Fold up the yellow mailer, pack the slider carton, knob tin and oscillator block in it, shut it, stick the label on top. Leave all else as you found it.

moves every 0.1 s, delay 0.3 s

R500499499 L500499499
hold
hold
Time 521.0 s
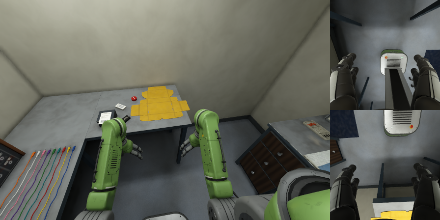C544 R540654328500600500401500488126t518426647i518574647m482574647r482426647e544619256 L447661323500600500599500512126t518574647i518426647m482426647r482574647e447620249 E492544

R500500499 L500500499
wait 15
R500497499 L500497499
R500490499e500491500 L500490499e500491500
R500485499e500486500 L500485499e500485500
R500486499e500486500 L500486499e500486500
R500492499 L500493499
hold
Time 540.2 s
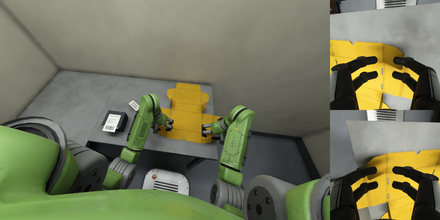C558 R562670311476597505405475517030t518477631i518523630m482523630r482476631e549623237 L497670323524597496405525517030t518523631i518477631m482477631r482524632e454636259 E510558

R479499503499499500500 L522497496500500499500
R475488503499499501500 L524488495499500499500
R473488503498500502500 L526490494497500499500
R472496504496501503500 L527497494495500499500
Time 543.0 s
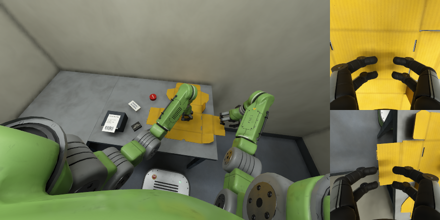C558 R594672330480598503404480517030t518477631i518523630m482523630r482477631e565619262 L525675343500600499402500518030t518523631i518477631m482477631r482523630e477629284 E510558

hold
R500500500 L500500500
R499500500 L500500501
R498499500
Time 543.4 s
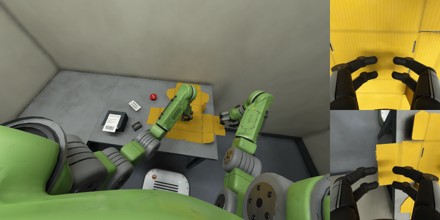C558 R595671330481598503403480517030t518477631i518523630m482523630r482477631e566619263 L526675343500600500402500518030t518523631i518477631m482477631r482523630e478630285 E510558

hold
hold
Le498490498
L499499499
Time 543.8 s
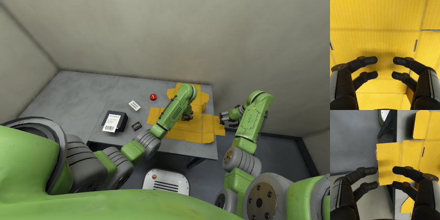C558 R594672331481598503403480517030t518477631i518523630m482523630r482477631e566619263 L526676343500600500402500518030t518523631i518477631m482477631r482523630e478629285 E510558

Re500501501 Le499493499
R494499494499500501500 L491496496499500498500
R483498485498500503500 L475491489497499495500
R473498477497500504500 L463487483496499493500
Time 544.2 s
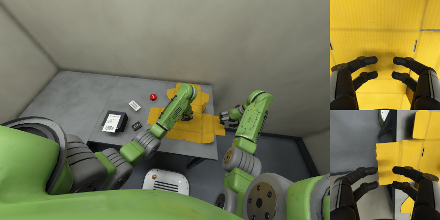C558 R594672331481598503403480517030t518477631i518523630m482523630r482477631e566619263 L526676343500600500402500518030t518523631i518477631m482477631r482523630e478628285 E510558

R470497474497500504500 L459486480495499492500
R470497474496500505500 L458490478494500491500
R472498475495500505500 L459495478494500491500
R474500476496500505500 L460499478493499492500
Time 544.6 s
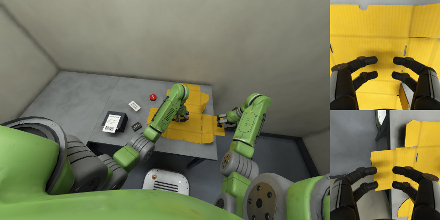C558 R589673326478597501404478518030t518477631i518523630m482523630r482477631e562621258 L519674340505600497402506517030t518523631i518477631m482477631r482523630e469630279 E510558

R475503478496500505500 L461502478493499492500
R480508482497500504500 L466507480494499492500e484497477
R489515490498500503500 L477516486496499494500
R496520496 L488523492497500497500
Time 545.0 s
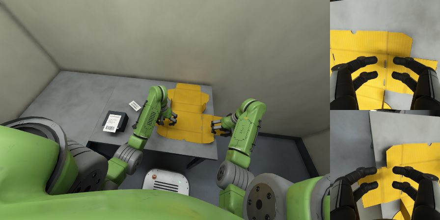C558 R576672315471596496406472520030t518477631i518523630m482523630r482477631e557621250 L500670330520597488404522515030t518523631i518477631m482477631r482523630e459632270 E510558

R500521499500501501500 L496526497
R497516501 L504520499500500500500
R488507501 L513508497
R481494502 L518494496
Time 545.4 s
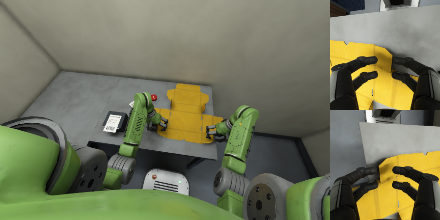C558 R570679310466594492407469521030t518477631i518523630m482523630r482477631e555624247 L490678324530594482406532512030t518523631i518477631m482477631r482523630e454634263 E510558

R480483501500499499500 L517483495500500501500
R481478502500499498500 L518478495501500502500
R478480503501500498500 L522480495502500502500
R474486503503500499500 L525486495503500500500t500499500
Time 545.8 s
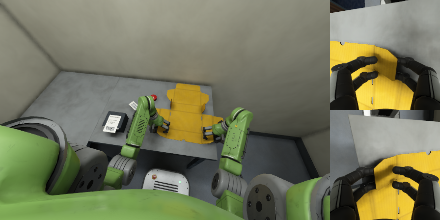C558 R565682310466594493408468522030t518477631i518523630m482523630r482477631e553627245 L494682323529594481406532512030t518523631i518477631m482477631r482523630e454636262 E510558

R472493504505500500500t500501499 L527493495504500499500
R473501504504500501500 L527501494503500498500
R475510503r500501499 L524510495
R481518503500500500500 L518518496500500500500
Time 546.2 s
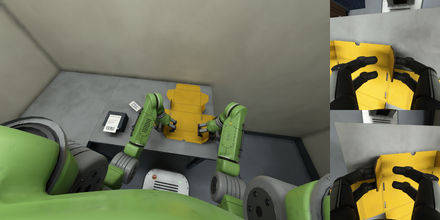C558 R556674312469595495406471520031t518476631i518523630m482523630r482477631e551625243 L504674322527595484405529513031t518524631i518477631m482477631r482523631e456635264 E510558

R488525501499500497500 L511525498500501503500
R494523500499500496500 L505523499501501504500
R498512499 L502512499
R504496498501500500500 L496497499
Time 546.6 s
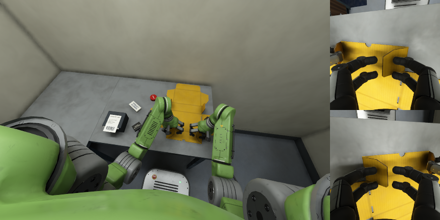C558 R546678315469595497406470519030t518477630i518523630m482523630r482477630e550630242 L514678320528595487405529514030t518523631i518477631m482477631r482523630e458637264 E510558

R512483496502500501500r500498502 L489485500501500499500r500501502
R519471498503500500500 L483474502503500498500r500501502
R524467500503500499500 L482469503503500499500
R529469504504500497500 L485467506504500502500r500501500
